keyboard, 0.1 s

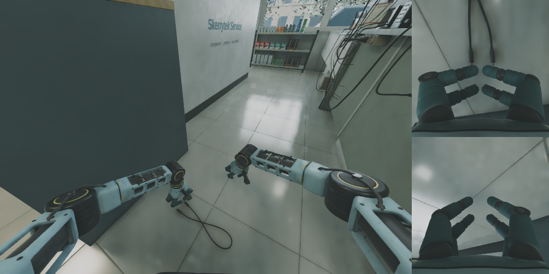R 153 608 486, -8 94 33, -97 0 -25, 23, tips 19 -20 131, 19 19 131, -19 19 131, -19 -19 131. L -127 679 377, 1 100 -1, -71 0 -71, 4, tips 19 10 109, 19 -10 109, -19 -10 109, -19 10 109. Base. Camera 739, 0 60 80, 100 0 0

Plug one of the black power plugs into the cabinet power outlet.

R> a5 f2 s8 k1 q1 j2 L> f1 w1 z17 thumb 0 1 0 index 0 -1 0 middle 0 -2 0 ring 0 2 0
